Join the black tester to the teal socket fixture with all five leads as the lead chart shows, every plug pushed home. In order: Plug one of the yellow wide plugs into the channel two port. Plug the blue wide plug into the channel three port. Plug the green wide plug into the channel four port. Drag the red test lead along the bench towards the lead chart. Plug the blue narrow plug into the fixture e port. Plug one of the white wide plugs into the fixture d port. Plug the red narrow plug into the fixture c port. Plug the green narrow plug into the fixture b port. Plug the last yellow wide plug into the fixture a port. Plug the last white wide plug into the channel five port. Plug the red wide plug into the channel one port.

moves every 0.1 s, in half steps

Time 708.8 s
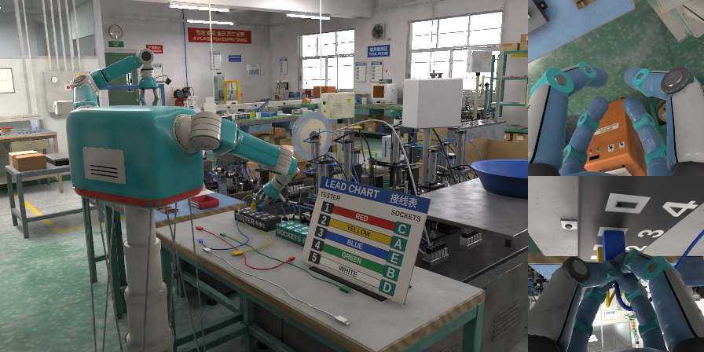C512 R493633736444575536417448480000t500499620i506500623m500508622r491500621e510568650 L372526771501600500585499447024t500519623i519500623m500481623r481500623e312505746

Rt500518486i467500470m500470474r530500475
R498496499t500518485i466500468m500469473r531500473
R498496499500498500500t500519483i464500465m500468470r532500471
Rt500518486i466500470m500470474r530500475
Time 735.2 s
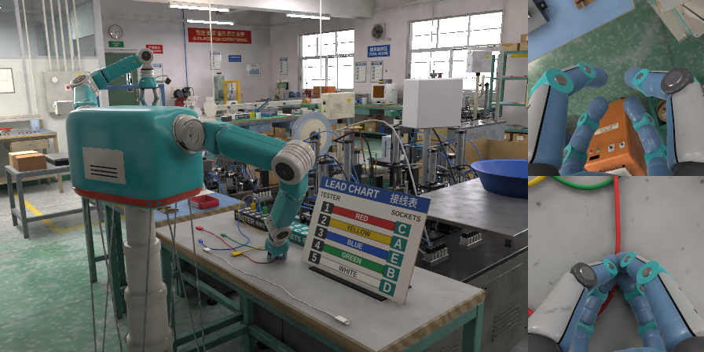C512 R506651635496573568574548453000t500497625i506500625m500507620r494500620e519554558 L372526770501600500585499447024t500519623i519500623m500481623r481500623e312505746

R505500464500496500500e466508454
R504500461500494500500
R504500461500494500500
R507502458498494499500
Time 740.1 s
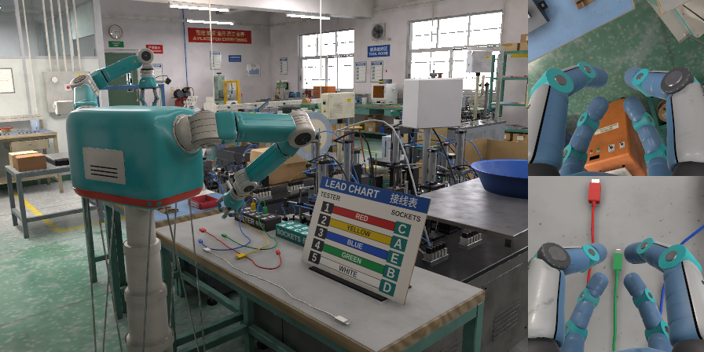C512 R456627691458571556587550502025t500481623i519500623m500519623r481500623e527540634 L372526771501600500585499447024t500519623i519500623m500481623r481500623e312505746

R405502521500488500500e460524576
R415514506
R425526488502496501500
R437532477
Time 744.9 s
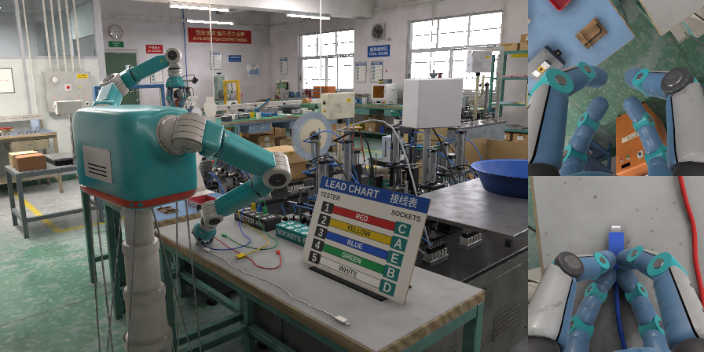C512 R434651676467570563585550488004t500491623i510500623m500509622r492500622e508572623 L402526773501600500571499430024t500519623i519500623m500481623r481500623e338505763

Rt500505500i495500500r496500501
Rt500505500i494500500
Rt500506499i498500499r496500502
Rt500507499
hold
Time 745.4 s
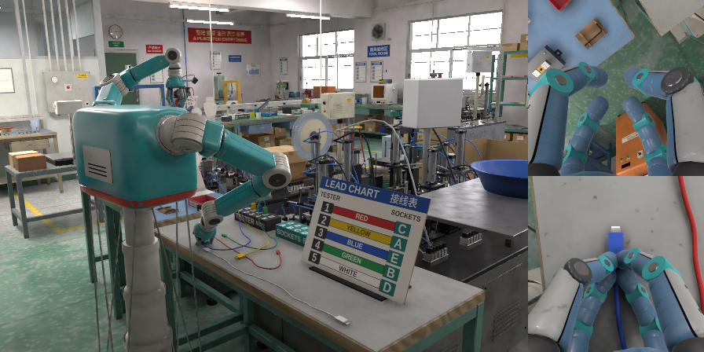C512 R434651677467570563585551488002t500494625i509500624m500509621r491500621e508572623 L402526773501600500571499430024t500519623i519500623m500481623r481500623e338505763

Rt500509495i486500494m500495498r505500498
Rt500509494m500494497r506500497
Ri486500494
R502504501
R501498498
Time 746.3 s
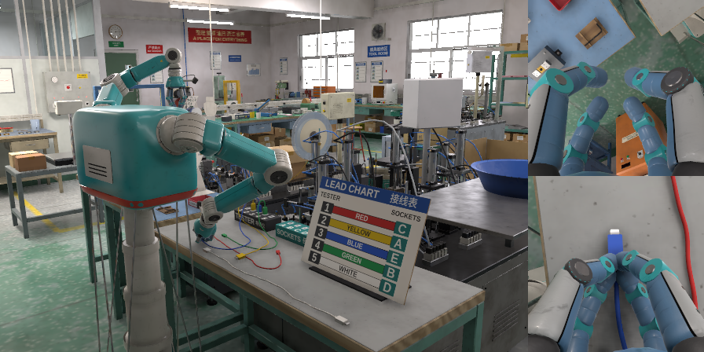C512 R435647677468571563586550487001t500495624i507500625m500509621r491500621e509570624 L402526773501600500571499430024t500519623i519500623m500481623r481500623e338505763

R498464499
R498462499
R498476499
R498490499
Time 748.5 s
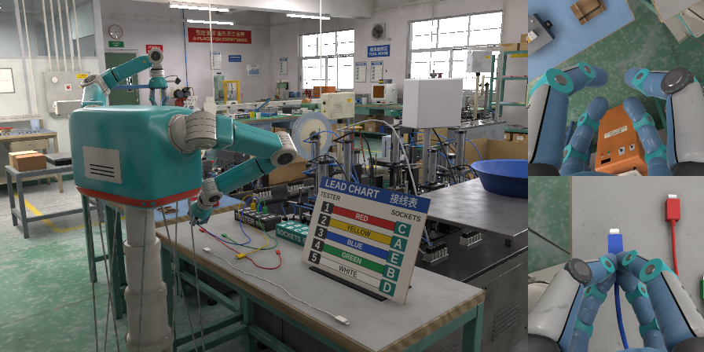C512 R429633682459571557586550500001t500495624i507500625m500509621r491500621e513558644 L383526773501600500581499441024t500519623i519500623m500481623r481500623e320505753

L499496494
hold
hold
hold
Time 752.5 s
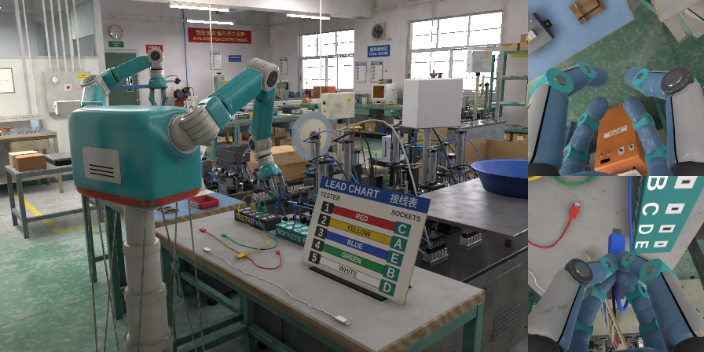C512 R512609671529591471594467493000t500495624i507500625m500509622r492500622e499497651 L382526772501600500581499441024t500519623i519500623m500481623r481500623e320505753

R583526455469500475500i488500493m500494497r506500497e532560507
R584528468472498477500e534568505
R581532485479498484500e542578494
R577538497487500490500e546582482
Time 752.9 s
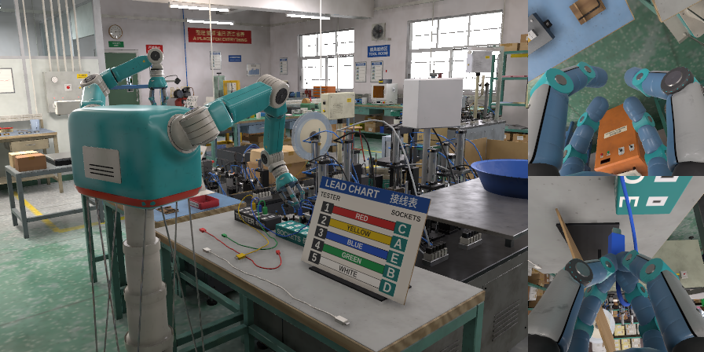C512 R531616664543578454588453503000t500495624i507500624m500509622r492500622e507512651 L382526772501600500581499441024t500519623i519500623m500481623r481500623e320504753

R571538505e540576480
R560538510500500497500e533572479
R546540509e525570484
R530538507e514556488
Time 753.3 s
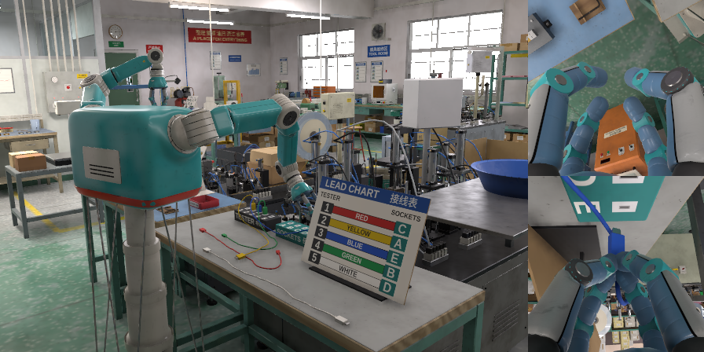C512 R544625666544575451587451504000t500495624i507500624m500509622r492500622e515528647 L382526772501600500581499441024t500519623i519500623m500481623r481500623e320505753

R515520504
hold
hold
hold
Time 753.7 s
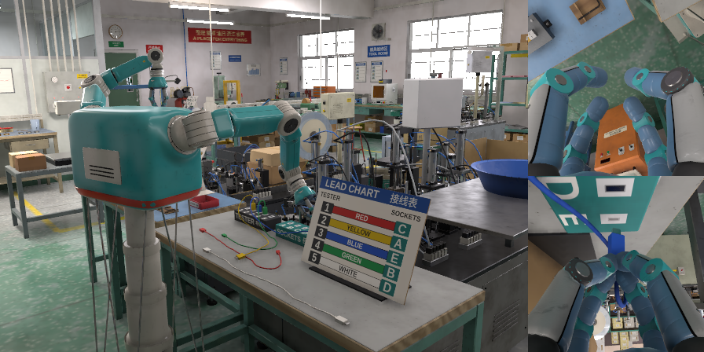C512 R546628666545575452587451504000t500495624i507500624m500509622r492500622e516532646 L382526772501600500581499441024t500519623i519500623m500481623r481500623e321505753

hold
hold
R498498499500498500500
R499500494499484502500e512502484
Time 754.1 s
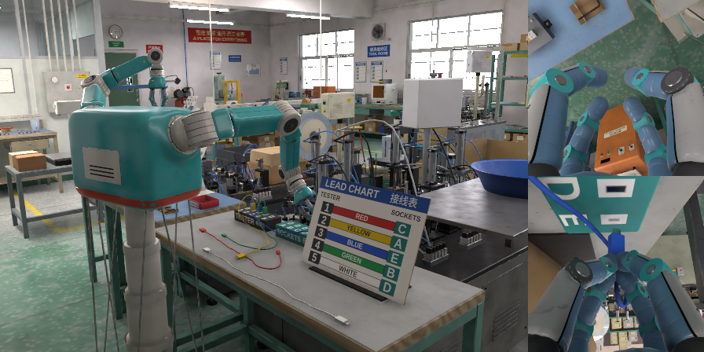C512 R546628666546575453587451506000t500495624i507500624m500509622r492500622e516531646 L382526772501600500581499441024t500519623i519500623m500481623r481500623e321505753

R500500493499470504500e524506468
R500502490498466506500e527508460
R500502490498464506500e525508459
R500502490498464506500e519496464
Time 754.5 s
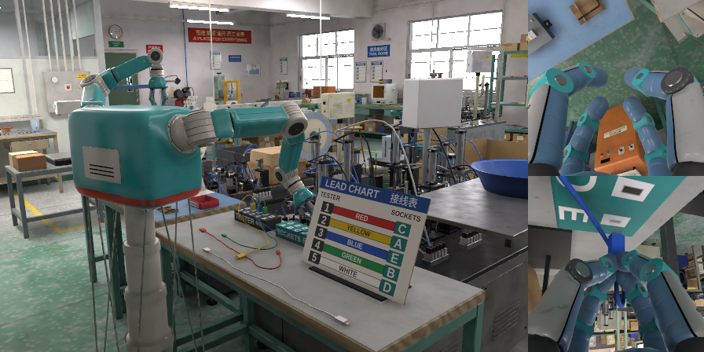C512 R546629665553577465585456529000t500495624i507500624m500509622r492500622e521532638 L382526772501600500581499441024t500519623i519500623m500481623r481500623e320505753

R499502492499466504500
R499498494499478502500
hold
hold
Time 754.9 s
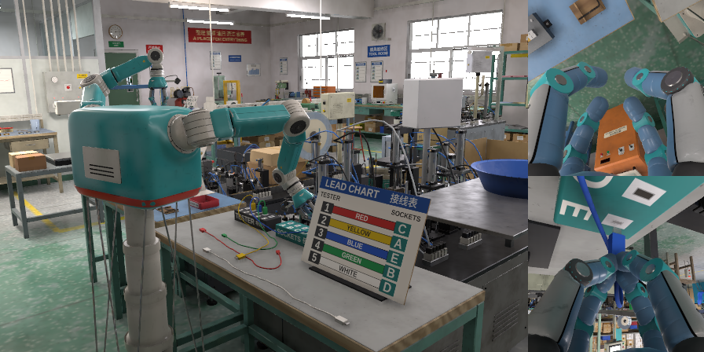C512 R546630664556578472581457541000t500495624i507500624m500509622r492500622e522531635 L382526772501600500581499441024t500519623i519500623m500481623r481500623e320505753

hold
hold
hold
R498498499
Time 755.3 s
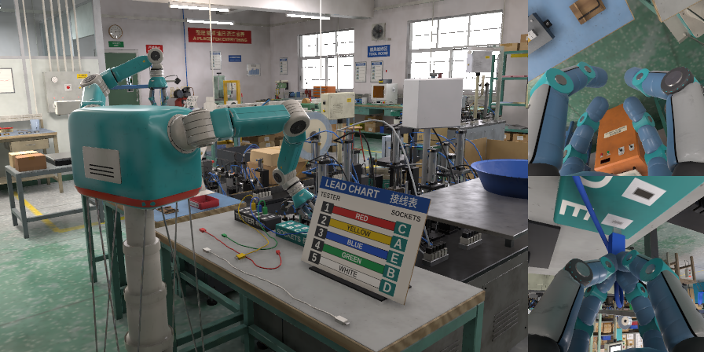C512 R546630664556578472581457540000t500495624i507500624m500509622r492500622e522531635 L382526772501600500581499441024t500519623i519500623m500481623r481500623e320505753

hold
hold
hold
R500502497499496502500
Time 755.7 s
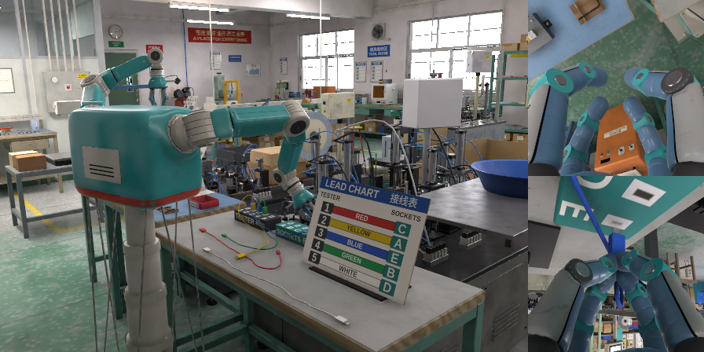C512 R546630664556578472581457541000t500495624i507500624m500509622r492500622e522531635 L382526772501600500581499441024t500519623i519500623m500481623r481500623e320505753

R500506497499492504500
R501506498
R501504498
R498504499
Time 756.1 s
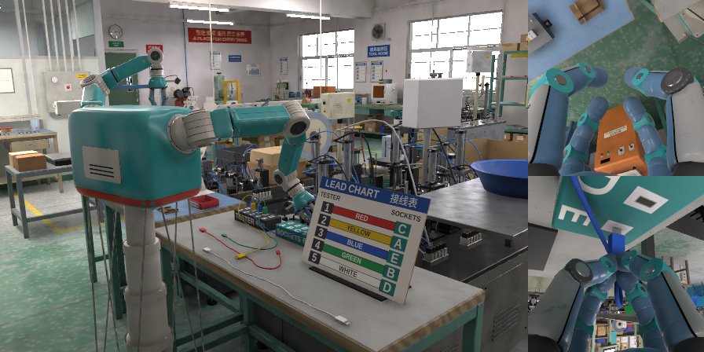C512 R547631664555579473580459543000t500495624i507500624m500509622r492500622e523532634 L382526772501600500581499441024t500519623i519500623m500481623r481500623e320505753

hold
R500502497
R500502497
hold
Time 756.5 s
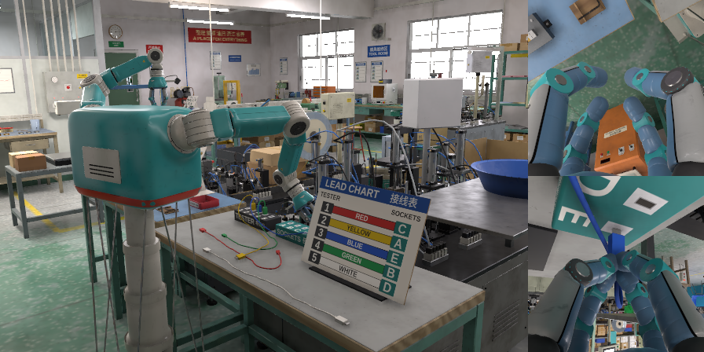C512 R547632664555579473580459543000t500495624i507500625m500509622r492500622e523532634 L382526772501600500581499441024t500519623i519500623m500481623r481500623e320505753

hold
R500508497500496500500
R498512496502490501500e508512489
R499516494t500508496e508520483
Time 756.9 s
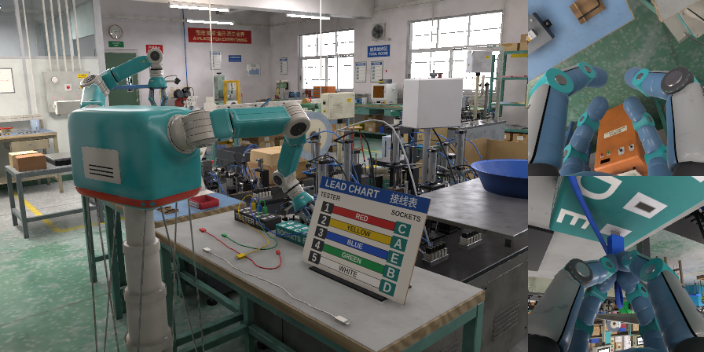C512 R546632665556579476578458546000t500496624i507500625m500509622r491500622e523532634 L382526772501600500581499441024t500519623i519500623m500481623r481500623e320505753

R502520494t500509495i487500492m500493496e506526489
R501522496t500509495i485500491m500491495r508500495
R502522494t500510495i484500491m500490495r510500495
R504512495t500510495i482500490m500488494r511500494
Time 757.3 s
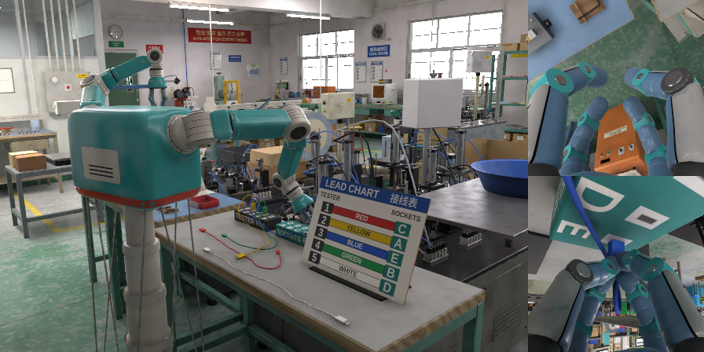C512 R546635664556579476578458547000t500497623i507500625m500509622r490500622e524535632 L382526772501600500581499441024t500519623i519500623m500481623r481500623e320505753

R504504495t500511494i481500489m500488493r514500493
R502494497t500512492i480500487m500487492r515500491
R502486497i478500486m500485491r516500490
R501486498t500514491i477500485m500484490r517500489
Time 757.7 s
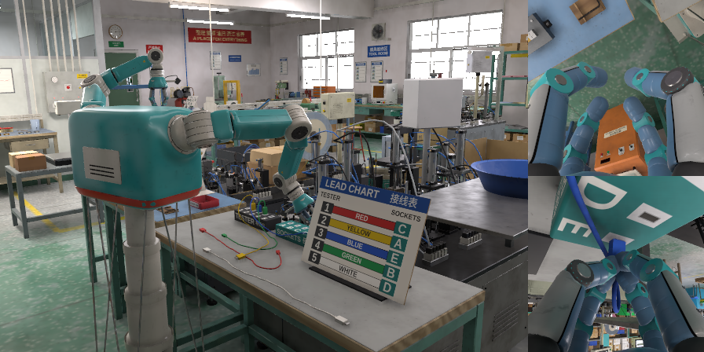C512 R546634664556580476578459547000t500497623i507500625m500509622r490500623e524535632 L383526772501600500581499441024t500519623i519500623m500481623r481500623e320505753

R501488498i476500484m500483489r518500488
Rt500515490i475500483m500482488r520500487
Rt500516489i474500482m500481487r521500486
hold
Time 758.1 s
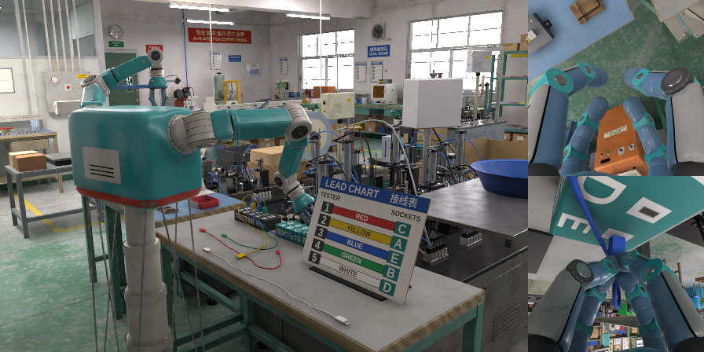C512 R547633664556580476578459547000t500497623i506500624m500509622r490500623e524534631 L382526772501600500581499441024t500519623i519500623m500481623r481500623e321505753

Rt500509493i482500487m500487491r515500490
Rt500495498i499500495m500500498r502500497
Rt500487500i511500499m500509501r492500500
Rt500485501i512500500m500511502r491500501
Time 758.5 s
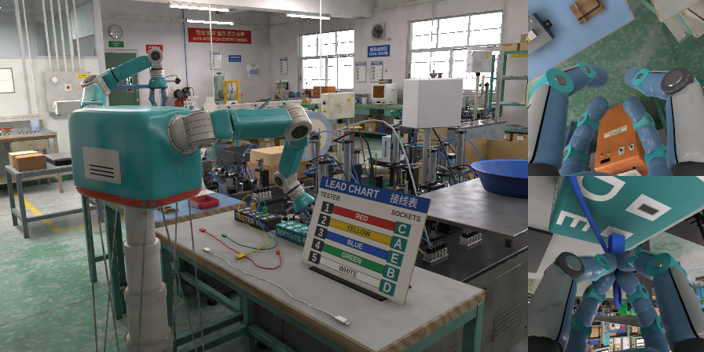C512 R547633664556579476578459547009t500490622i511500622m500512621r488500622e524534631 L382526772501600500581499441024t500519623i519500623m500481623r481500623e320505753

Ri510500501m500511503r489500502
Rm500505501r495500501
hold
hold
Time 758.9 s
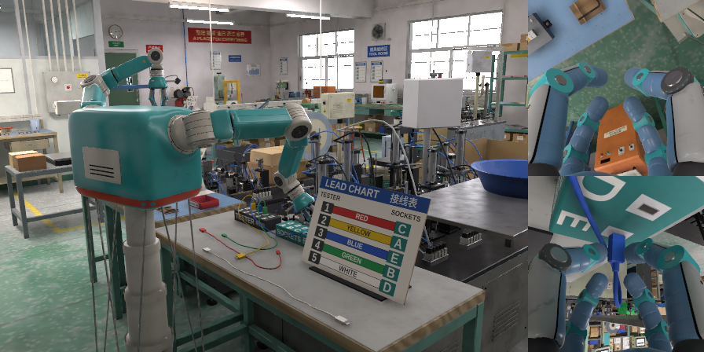C512 R547633664556579476578459547024t500481623i518500623m500519623r481500623e524534631 L382526772501600500581499441024t500519623i519500623m500481623r481500623e320505753

hold
hold
hold
R497494500
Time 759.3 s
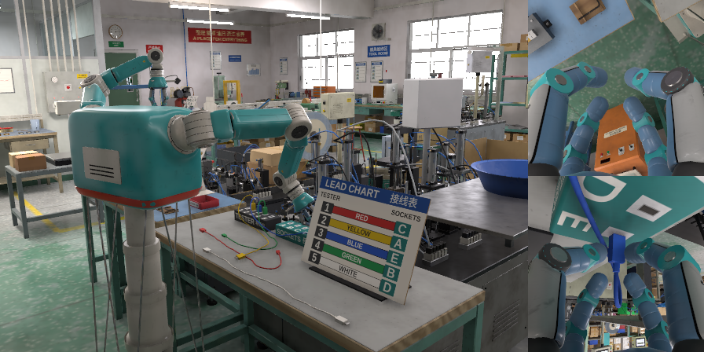C512 R547633664556579476578459547024t500481623i519500623m500519623r481500623e524534631 L382526772501600500581499441024t500519623i519500623m500481623r481500623e320505753

R490478503
R482458501501504498500
R468440493512518494500
R456430482520534490500
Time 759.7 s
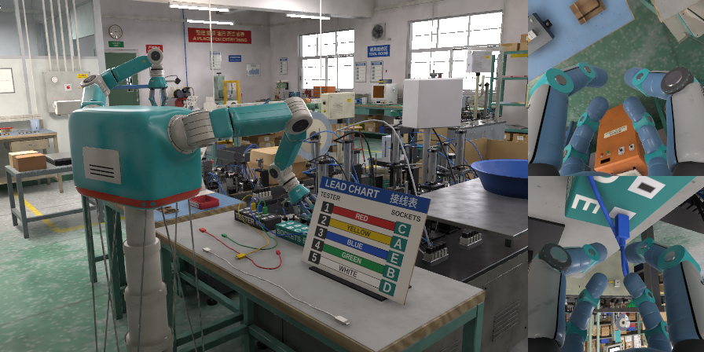C512 R541623664556579476581454536024t500481623i519500623m500519623r481500623e524529630 L382526772501600500581499441024t500519623i519500623m500481623r481500623e320505753

R447426471528550486500
R444430461533560482500
R445448449534562481500
R449470437534564481500
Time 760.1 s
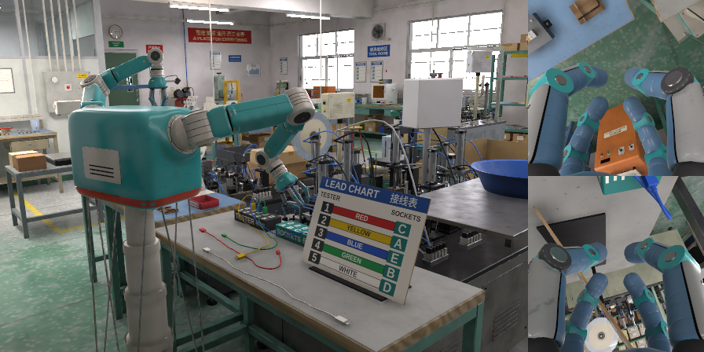C512 R529611654555578471579440487024t500481623i519500623m500519623r481500623e526521623 L382526772501600500581499441024t500519623i519500623m500481623r481500623e321505753

R455494427534564478500
R459512417535564476500e511516468
R463522413535562476500e510520470
R468524412533562475500e513530460
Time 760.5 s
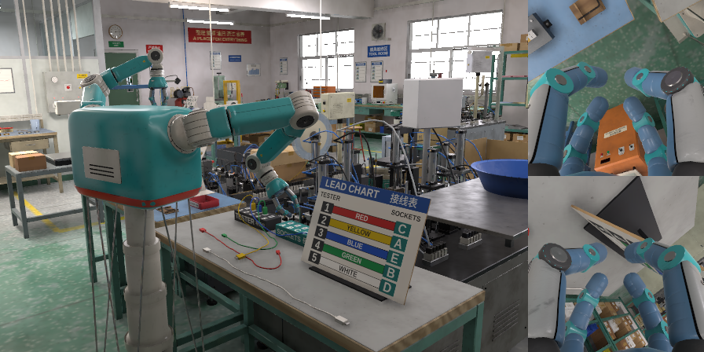C512 R521613636554577465550438439024t500481623i519500623m500519623r481500623e528523616 L382526772501600500581499441024t500519623i519500623m500481623r481500623e320505753

R480520413533564475500e511528451
R491518411533564475500e509524442
R511516411533562472500
R527514410531560471500
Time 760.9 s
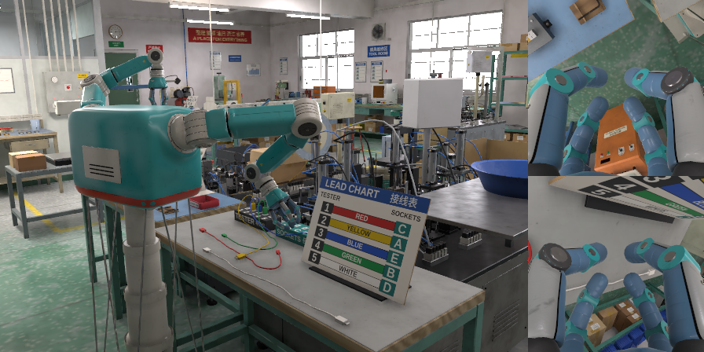C512 R521618617551575459502452412024t500481623i519500623m500519623r481500623e530528602 L382526772501600500581499441024t500519623i519500623m500481623r481500623e320504753

R535510406531560471500
R534510401533558469500
R529510397530556470500
R522508397529554471500
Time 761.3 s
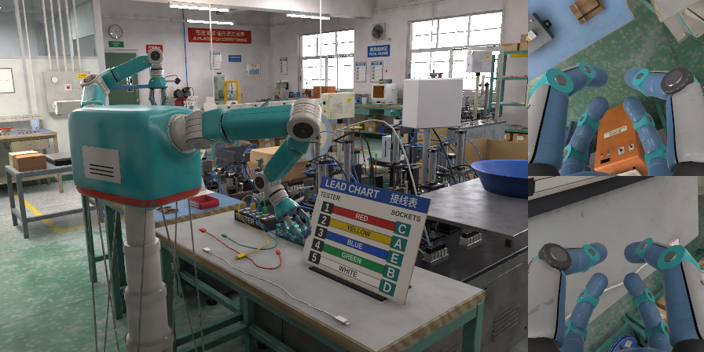C512 R527620595549574454454478414025t500481623i519500623m500519623r481500623e528528580 L382526772501600500581499441024t500519623i519500623m500481623r481500623e320504753

R516508395529552471500
R512508394527552470500
R506508392527554467500
R504508394528554466500
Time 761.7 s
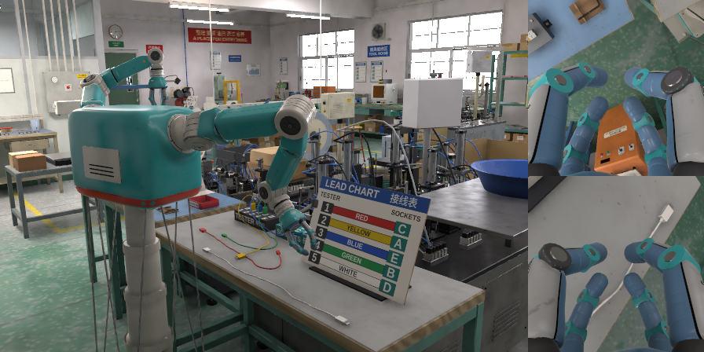C512 R529622571547573450422509439025t500481623i519500623m500519623r481500623e521524563 L382526772501600500581499441024t500519623i519500623m500481623r481500623e320504753

R502508394528554466500
R500510396527552467500
R503512395525550466500
R510514400523548470500
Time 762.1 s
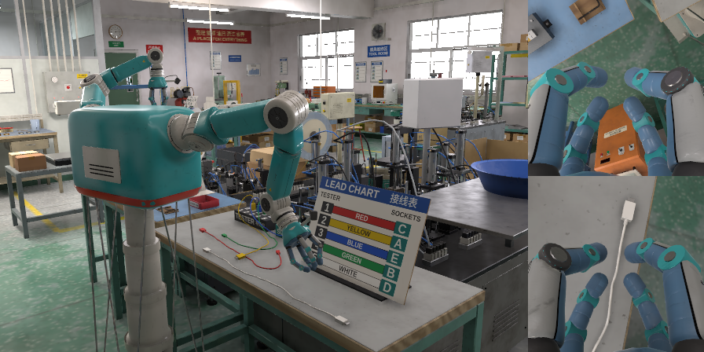C512 R530625548545571446411539477025t500481623i519500623m500519623r481500623e514520554 L382526772501600500581499441024t500519623i519500623m500481623r481500623e320504753

R517524413520538477500
R527534430512524484500
R533540445506514492500
R537542457502506497500e514536508
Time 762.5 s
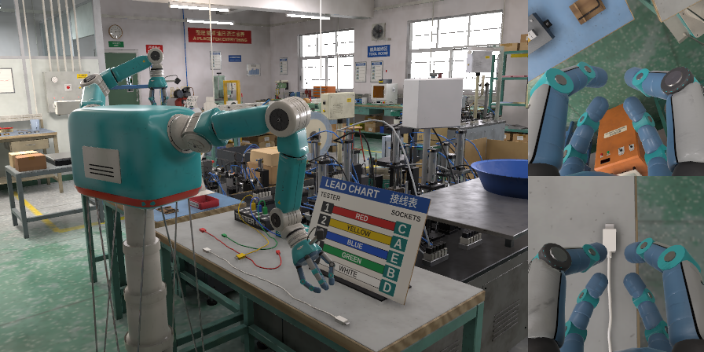C512 R536633534543571444413550496025t500481623i519500623m500519623r481500623e515523554 L382526772501600500581499441024t500519623i519500623m500481623r481500623e320504753

R536544465e512540507
R532542467e516540515
R523524482
hold
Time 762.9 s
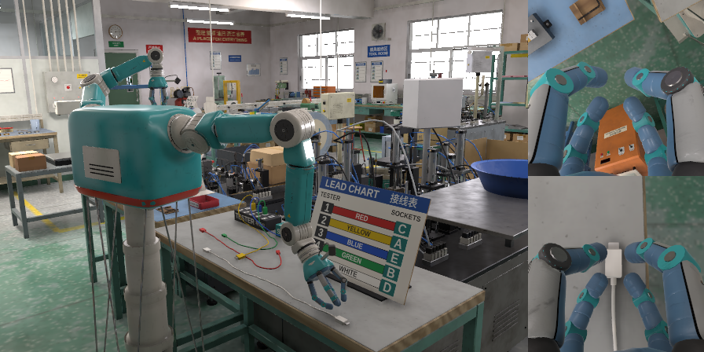C512 R542641528543570444413550496025t500481623i519500623m500519623r481500623e518530556 L383526772501600500581499441024t500519623i519500623m500481623r481500623e320504753

hold
hold
R499514502503500500500
R500532507
